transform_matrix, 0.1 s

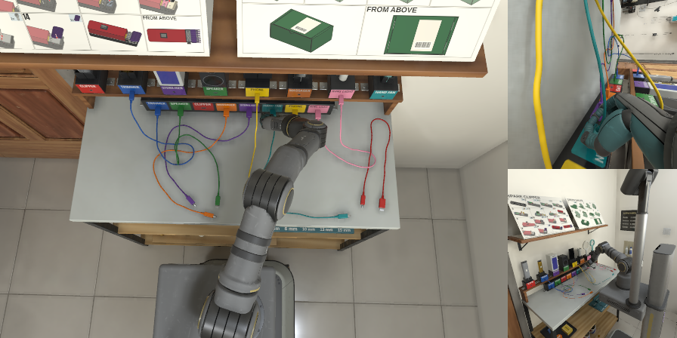R 627 -92 31, 69 0 -72, -3 100 -2, 0, tips 16 33 91, 16 42 92, 6 37 60. Base. Camera 117 -52 1145, 29 1 -96, 2 -100 0
matrix: -0.722 -0.027 0.691 0.627 -0.035 0.999 0.001 -0.092 -0.691 -0.024 -0.723 0.031; gripper: 0.000; thumb: 0.016 0.033 0.091; index: 0.016 0.042 0.092; middle: 0.006 0.037 0.060
base: 0.000 0.000 0.000

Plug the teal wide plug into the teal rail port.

matrix: -0.722 -0.027 0.691 0.630 -0.037 0.999 0.000 -0.090 -0.691 -0.025 -0.722 0.028; thumb: 0.015 0.038 0.090; index: 0.016 0.040 0.090; middle: 0.006 0.037 0.062
